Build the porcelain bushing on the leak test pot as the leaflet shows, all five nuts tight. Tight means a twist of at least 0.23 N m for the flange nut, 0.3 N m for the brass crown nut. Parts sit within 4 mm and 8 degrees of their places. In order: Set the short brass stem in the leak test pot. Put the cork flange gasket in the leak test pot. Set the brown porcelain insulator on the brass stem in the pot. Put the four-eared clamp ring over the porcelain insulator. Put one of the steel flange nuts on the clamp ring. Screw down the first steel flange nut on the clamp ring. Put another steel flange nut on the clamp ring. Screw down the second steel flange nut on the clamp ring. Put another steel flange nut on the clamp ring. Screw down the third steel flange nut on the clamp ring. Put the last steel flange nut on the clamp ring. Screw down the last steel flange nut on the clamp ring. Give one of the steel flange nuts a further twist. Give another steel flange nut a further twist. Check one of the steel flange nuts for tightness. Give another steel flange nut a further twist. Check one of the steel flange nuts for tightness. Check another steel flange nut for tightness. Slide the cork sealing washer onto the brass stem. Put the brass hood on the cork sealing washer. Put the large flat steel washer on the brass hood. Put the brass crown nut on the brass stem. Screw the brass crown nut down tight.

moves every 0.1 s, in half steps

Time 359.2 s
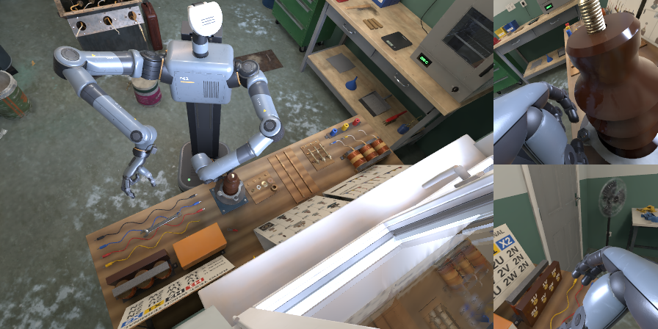C562 R428754347535577447416500445071t517502624i528591625m506591624r487540566e368679432 L512803390512598485427499432012t517473607i526434609m506456574r487460567e556716406

L500500500500498500500
L501504498500490500500
L501508498500480500500
L500512497500470500500
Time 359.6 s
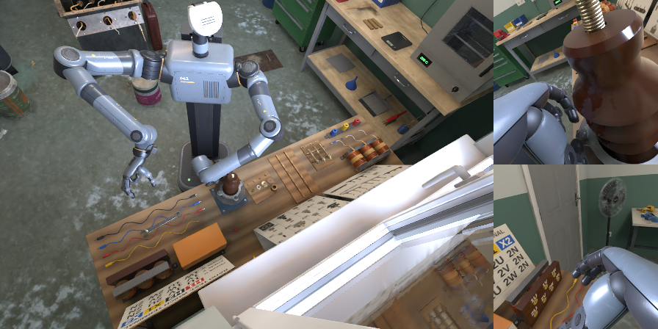C562 R428754348535577447416500445071t517502624i528591625m506591624r487540566e368679432 L512804389514598487434499425012t517473607i526434609m506456574r487460567e556718406

L501514496500466500500
L501512496500470500500
L502508497499474502500
L501504498499486502500
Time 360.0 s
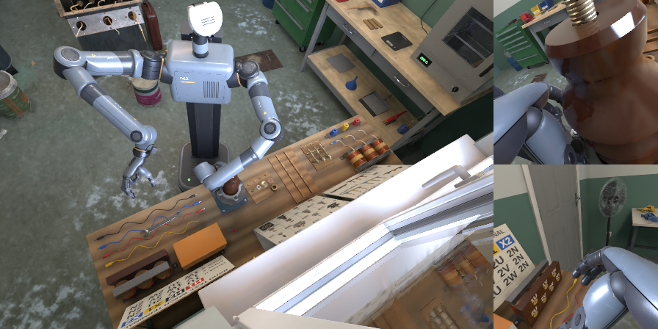C562 R428754347535577447416500445071t517502624i528591625m506591624r487540566e368679432 L512806388516598490452499412012t517473607i526434609m506456574r487460567e557721407

hold
L499500502500500500500
Lt500498500i500503500
Lt500496500i500505500
Lt500496500
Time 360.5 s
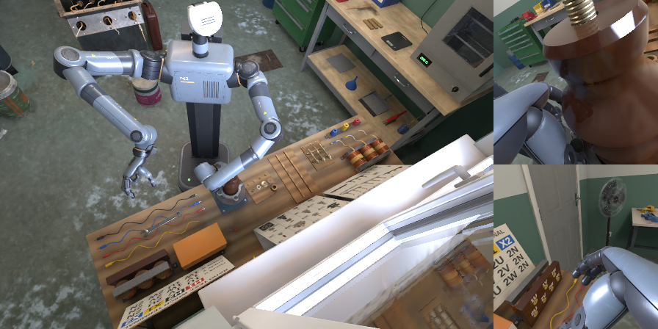C562 R428754348535577447416500445071t517502624i528591625m506591624r487540566e368679432 L512806389516598490452499412009t517471607i525436609m506456574r487460567e557721407

Lt500497500i500505500
Lt500498500i500505500
Li500500501
Lt501499499i500503498
Lt501490495i499511493m500500498r500500498
Lt503483491i499518488m500500497r500500497
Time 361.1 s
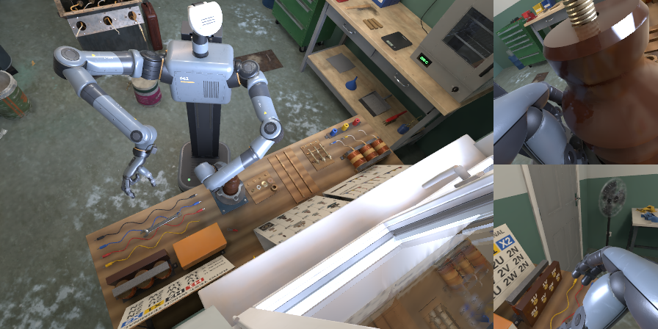C562 R428754348535577447416500445071t517502624i528591625m506591624r487540566e368679431 L512806389516598490452499412004t518468607i525440609m506456574r487460566e557721407

Lt503481490i499520487
Lm500500497r500500497
Lt502485493i499516491m500500497r500500497
Lt501489495i499512493m500500497r500500497
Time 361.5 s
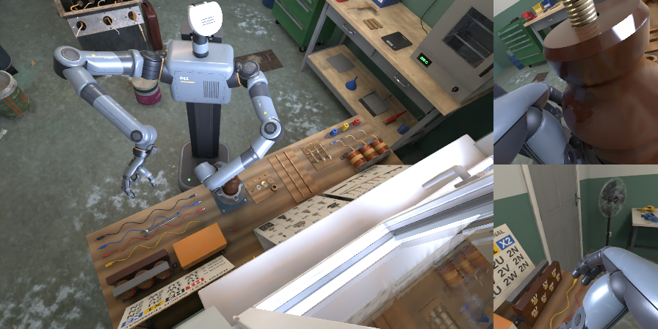C562 R428754348535577447416500445071t517502624i528591625m506591624r487540566e368679431 L512806389516598490452499412003t517468607i525441609m506456570r487460562e557721407

Lt501490495m500500497r500500497
Lt502488494i499514492m500500497r500500497
L500502500500502500500t503484492i499517489m500500497
L500502500500514500500t503482491i499519488m500500497r500499498
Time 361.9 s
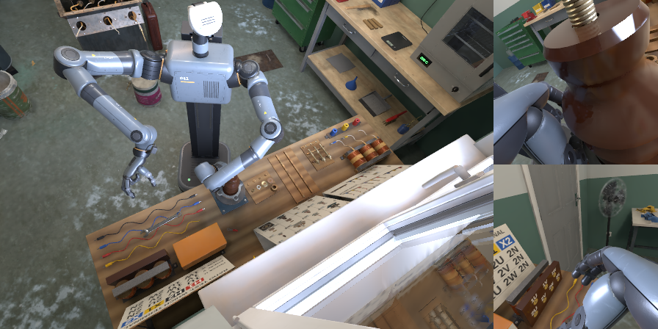C562 R428754348535577447416500445071t517502624i528591625m506591624r487540566e368679431 L512806389516598490452499412003t517468607i525441609m506456566r487460559e557721407

L503502500500528500500t503480489i498520486
L503502500500534500500t503479488i498521485m500499498r500499499
L501502498500532500500r500499499
L501502498500520500500r500499499
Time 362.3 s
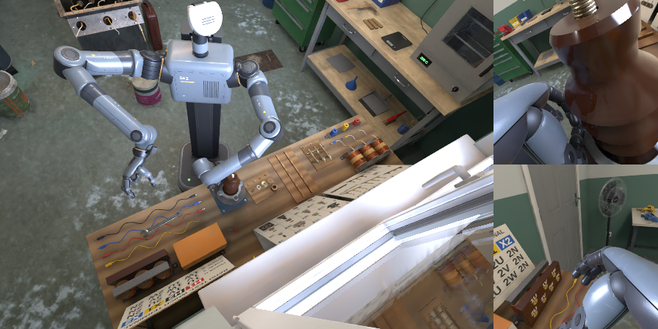C562 R428754348535577447416500445071t517502624i528591625m506591624r487540566e368679432 L512806389513598486434498425004t518468607i525441609m506455564r487459557e556719406

hold
hold
L501502498498518499500
L504502498498532499500
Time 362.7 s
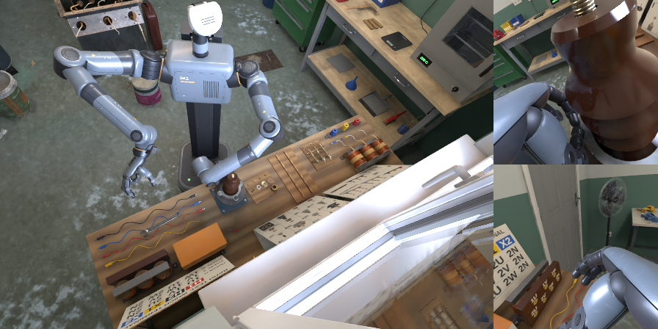C562 R428754348535577447416500445071t517502624i528591625m506591624r487540566e368679432 L512806389512598485428498430004t518468608i525441609m506455564r487458557e556718406

L502502497501524498500
hold
hold
L502502497500518500500
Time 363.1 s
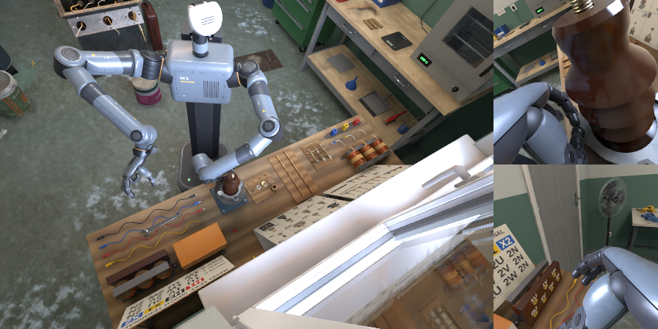C562 R428754348535577447416500445071t517502624i528591625m506591624r487540566e368679432 L512806389511598484422499438004t518468608i525441609m506455564r487458557e555717406

L504502498500532500500
L502502497500524500500
hold
hold
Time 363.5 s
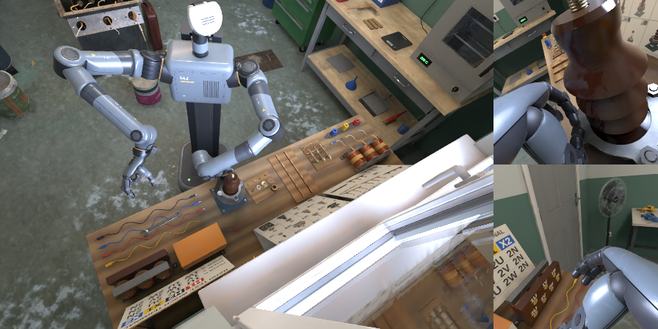C562 R428754348535577447416500445071t517502624i528591625m506591624r487540566e368679432 L512806389509598483414499449004t519468608i525441609m506455564r487458557e555716406

L501500498500500500500
hold
hold
hold
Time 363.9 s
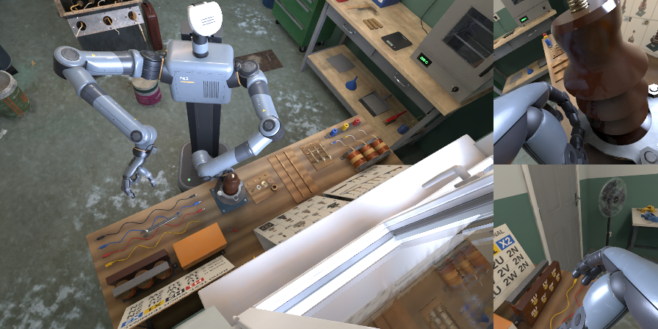C562 R428754348535577447416500445071t517502624i528591625m506591624r487540566e368679432 L512806389509598483414499449004t518468608i525441609m506455563r487458557e555716406

L500500500500500500500
hold
hold
hold
Lt501480489i498520486r500499500
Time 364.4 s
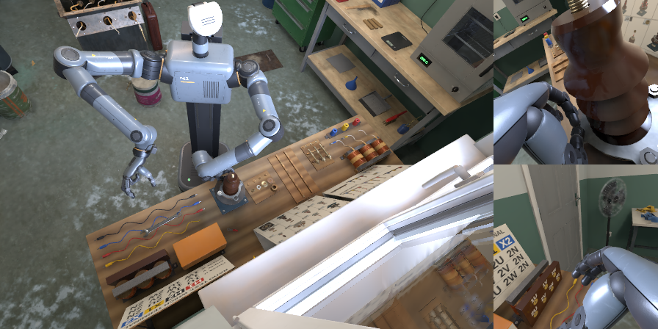C562 R428754348535577447416500445071t517502624i528591625m506591624r487540566e368679432 L512806389509598483415499448004t518468608i525441609m506455563r487458557e555716406

L501502498500498500500t500490495i499511494
L502502497500494500500t500501500i500501500r500501500
L501502496500490500500i500499500r500501500
L500502497500488500500t500502500i500498500
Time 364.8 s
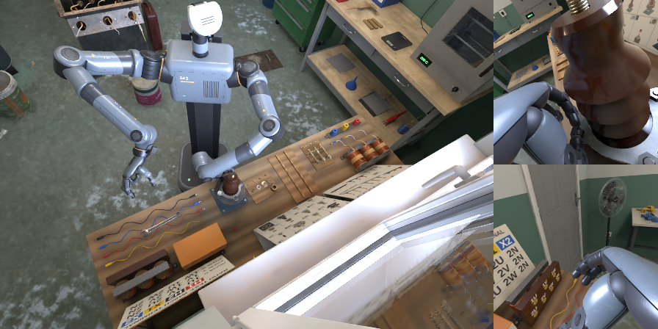C562 R428754348535577447416500445071t517502624i528591625m506591624r487540566e368679432 L513806389510598483418499443005t518469608i525440609m506455563r487458557e555716406

L501502498500488500500t500503500i500497500
L501502498500490500500t500504500i500496500
Lt500504500i500494500m500501505r500501504
L499500502t500502500i501496500m500502507r500501505
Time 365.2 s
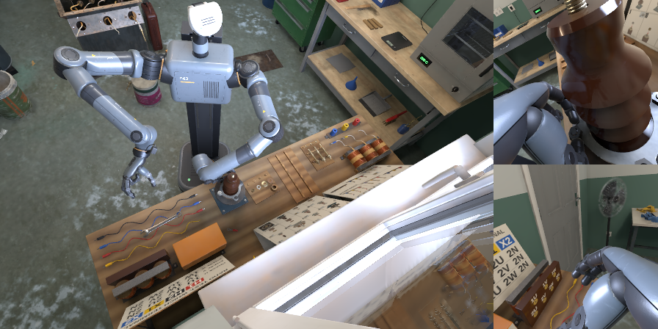C562 R428755347535577447416500445071t517502624i528591625m506591624r487540566e368679432 L513806388511598484421499439012t518473608i526435609m506456566r487459559e556717406

Li500498500m500502507r500501505
Lm500500506r500500506
Lm500499504r500500505
Lm500499503
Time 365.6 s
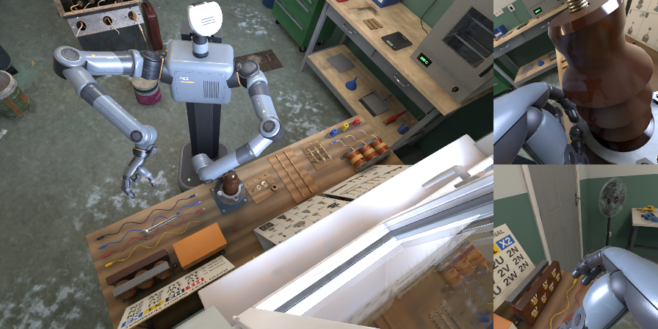C562 R428754347535577447416500445071t517502624i528591625m506591624r487540566e368679432 L513806388511598484421499439012t518473608i526434609m506456573r487459566e555717406

L502498501
L501484506500504500500m500500501
L500474510500508500500
L506476516500518500500
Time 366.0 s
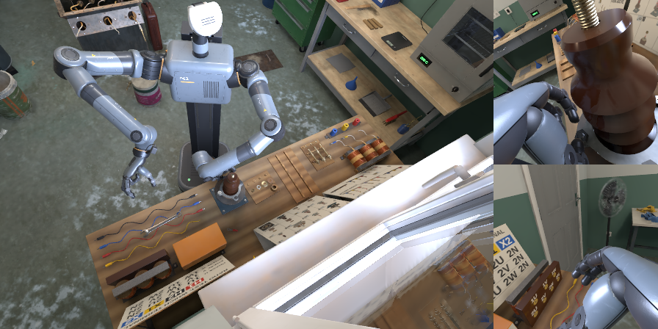C562 R428754347535577447416500445071t517502624i528591625m506591624r487540566e368679432 L513803390510598483418498442012t518473608i526434609m506456575r487459566e557715406

L512486521500530500500
L517492521500536500500
L516494519500536500500
L516494516500534500500
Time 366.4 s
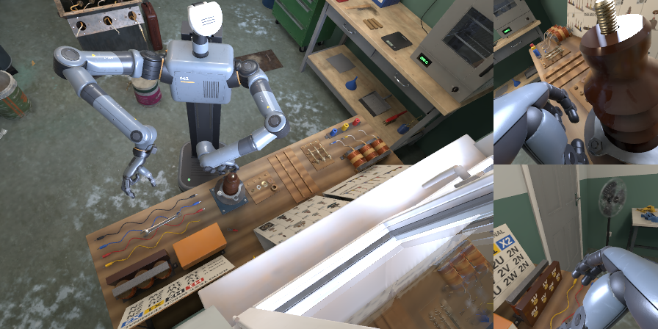C562 R428754348535577447416500445071t517502624i528591625m506591624r487540566e368679432 L516801394505598481406498466012t518473608i526434609m506456575r487459566e560710407

L518496513501534498500
L519496508501536498500
L521498505500536500500
L520498502500534500500
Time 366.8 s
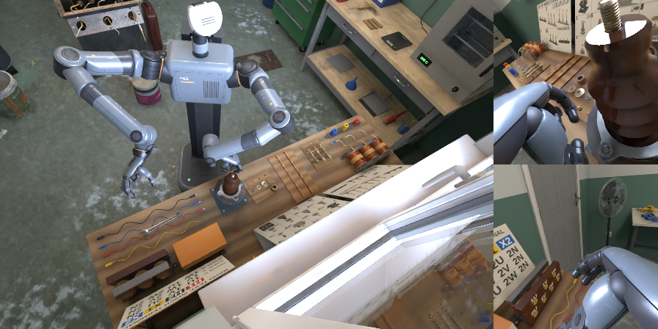C562 R428754347535577447416500445071t517502624i528591625m506591624r487540566e368679432 L520800396500598481400499492012t518473608i526434609m506456575r487459566e564706409

L522498500500534500500
L520498499500536500500
L521500498498536499500
L522500496498534499500
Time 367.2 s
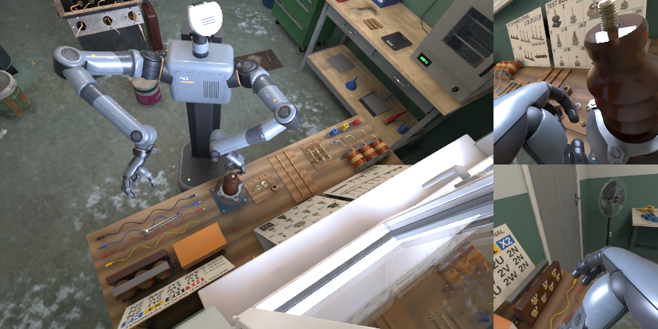C562 R428754348535577447416500445071t517502624i528591625m506591624r487540566e368679432 L525800395495598481402499519012t518473608i526434609m506456575r487459566e569701412

L522498493500534500500
L522500493500536500500
L522500493500536500500
L520500492500534500500
